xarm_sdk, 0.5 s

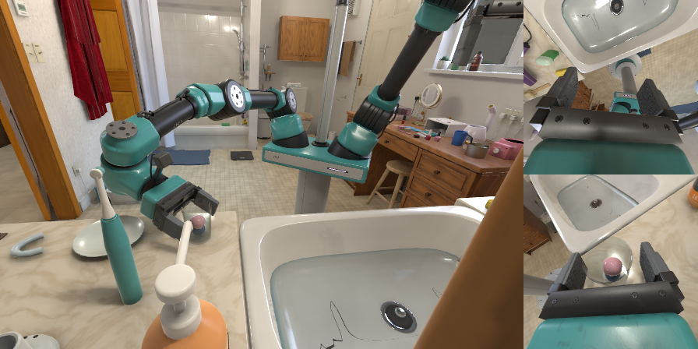R 830 -55 908, -7 92 -37, 100 8 -1, 85. L 647 368 1214, 0 0 -100, 0 -100 0, 94. Camera 1130 218 1199, -82 -38 -44, -44 90 4
right.set_servo_cartesian([830.4, -54.9, 907.6, -179.0, -68.0, 93.5])
right.set_gripper_position(764)
left.set_servo_cartesian([647.1, 367.8, 1213.5, 179.9, -0.1, -0.1])
left.set_gripper_position(850)

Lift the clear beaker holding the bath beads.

right.set_servo_cartesian([830.2, -54.1, 907.6, -179.0, -68.0, 93.5])
right.set_gripper_position(463)
left.set_servo_cartesian([647.2, 367.9, 1213.3, 179.9, -0.1, -0.1])
